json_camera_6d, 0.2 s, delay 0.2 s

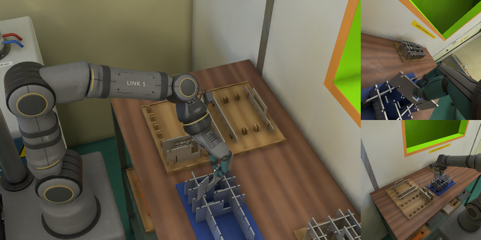R 87 114 1082, 3 73 69, 67 49 -55, 0, tips 13 33 105, 19 44 106, 4 46 105. Base. Camera 1015, 0 -69 -72
{"arm": {"position": [0.087, 0.114, 1.082], "rotation": [0.740, -0.478, 0.473, 0.672, 0.493, -0.553], "gripper": 0.000, "thumb": [0.013, 0.033, 0.105], "index": [0.019, 0.044, 0.106], "middle": [0.004, 0.046, 0.105]}, "base": [0.000, 0.000, 0.000]}

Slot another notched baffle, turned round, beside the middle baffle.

{"arm": {"position": [0.111, 0.165, 1.052], "rotation": [0.962, -0.184, 0.204, 0.274, 0.645, -0.713], "gripper": 0.000, "thumb": [0.015, 0.044, 0.101], "index": [0.017, 0.036, 0.103], "middle": [0.003, 0.043, 0.104]}, "base": [0.000, 0.000, 0.000]}
